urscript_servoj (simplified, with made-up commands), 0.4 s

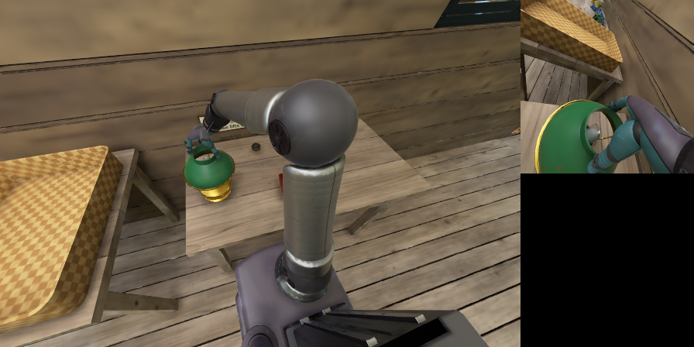R joints -12 17 1 96 37 47 -68, 522 199 258, 0 0 -100, 51 86 0, 96, tips 15 -10 124, 24 105 125, 6 105 126, -10 41 58, -22 41 53. Torso joints 591. Base. Head -17 52. Camera 14 132 730, 59 -18 -79, -29 -96 0
servoj([-0.2078, 0.2994, 0.0115, 1.6670, 0.6480, 0.8151, -1.1864])
rq_move(0)
set_thumb([0.015, -0.010, 0.124])
set_index([0.024, 0.105, 0.125])
set_middle([0.006, 0.105, 0.126])
set_ring([-0.010, 0.041, 0.058])
set_little([-0.022, 0.041, 0.053])
set_torso([0.591])
set_base([0.000, 0.000, 0.0000])
set_head([-0.2962, 0.9063])

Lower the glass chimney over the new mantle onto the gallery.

servoj([-0.2067, 0.2560, -0.0042, 1.5898, 0.5985, 0.9229, -1.1128])
set_thumb([0.015, -0.013, 0.123])
set_index([0.024, 0.106, 0.124])
set_middle([0.006, 0.106, 0.126])
set_ring([-0.010, 0.040, 0.063])
set_little([-0.021, 0.039, 0.059])
set_head([-0.2953, 0.9047])
